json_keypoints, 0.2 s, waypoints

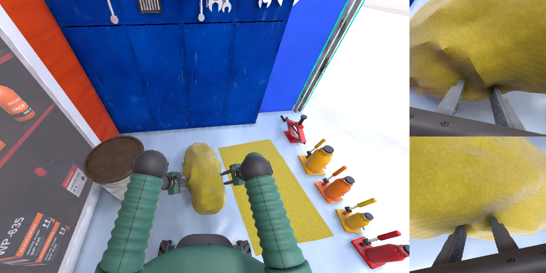R 577 -109 217, 19 57 -80, 93 15 33, 44. L 546 109 220, 37 -46 -80, -93 -16 -33, 47. Base. Head 0 47. Camera 114 0 1097, 68 0 -73, 0 -100 0
{"right": {"points": [553.9, -177.9, 313.0, 547.0, -114.0, 206.8, 606.3, -104.4, 227.7]}, "left": {"points": [501.6, 165.1, 316.2, 514.8, 103.9, 208.4, 577.3, 114.9, 230.8]}, "base": [0.0, 0.0, 0.000], "head": [0.001, 0.821]}

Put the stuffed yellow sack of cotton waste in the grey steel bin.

{"right": {"points": [547.1, -162.7, 363.5, 530.7, -94.4, 261.8, 588.0, -86.4, 275.2]}, "left": {"points": [503.2, 154.9, 369.4, 506.2, 88.4, 265.1, 564.6, 96.4, 279.2]}, "base": [0.1, 0.0, 0.000]}
